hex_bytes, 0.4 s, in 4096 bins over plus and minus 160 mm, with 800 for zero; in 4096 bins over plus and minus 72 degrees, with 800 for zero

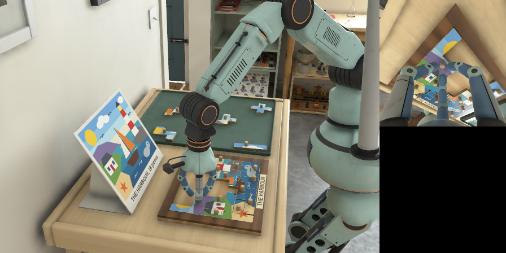R 15 673 857, -1 100 0, -4 0 100, 22, tips 0 -19 146, 17 10 146, -17 9 146. Base. Camera 729, 0 48 88, 100 1 0

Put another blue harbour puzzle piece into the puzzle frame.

850AF874E8117F77FFD7F800800800800800800800800800800800800
